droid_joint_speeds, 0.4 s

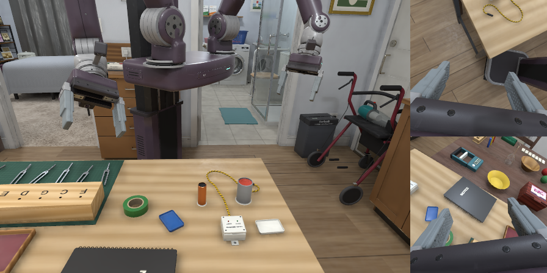R joints 104 17 39 127 -65 -57 148, 153 -515 245, 65 -51 -56, -32 -86 41, 94. L joints -10 24 22 103 43 37 64, 419 33 238, -4 -40 -91, -100 1 4, 94. Torso joints 806. Camera 578 -792 438, -47 78 -42, 85 53 3

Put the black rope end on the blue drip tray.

[-0.12, -0.06, 0.07, 0.12, 0.09, 0.02, -0.09, 0.08, 0.00, 0.00, 0.00, 0.00, -0.01, 0.00, 0.01, 0.00, 0.000]
